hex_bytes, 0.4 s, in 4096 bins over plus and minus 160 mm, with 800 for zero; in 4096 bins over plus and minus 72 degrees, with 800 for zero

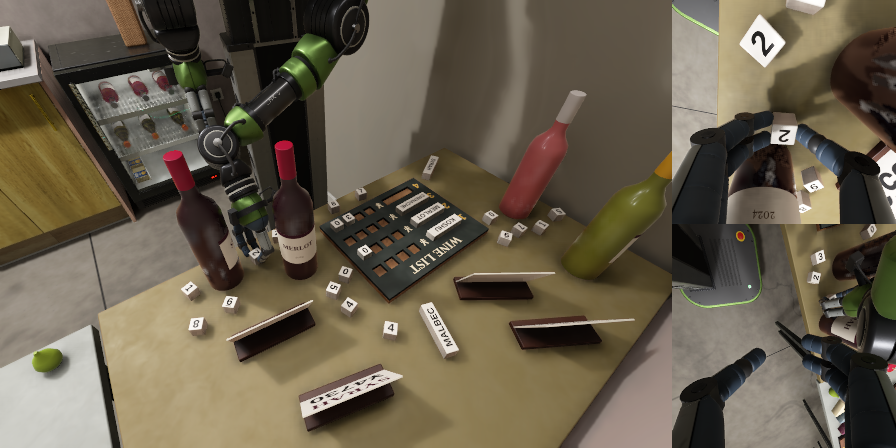R -282 344 623, 13 95 -30, 38 -33 -87, 37, tips 0 -28 146, 12 26 146, -12 26 146. L -180 535 434, -4 99 -14, 72 -7 -69, 20, tips 0 19 144, 12 -19 146, -12 -19 146. Base. Camera 1389, 0 72 70, 100 1 0

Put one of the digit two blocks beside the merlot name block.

800800800800800800B3C8008008008008008008008008008816A565586E82C59CF578007E780B80081A807800825804800800800
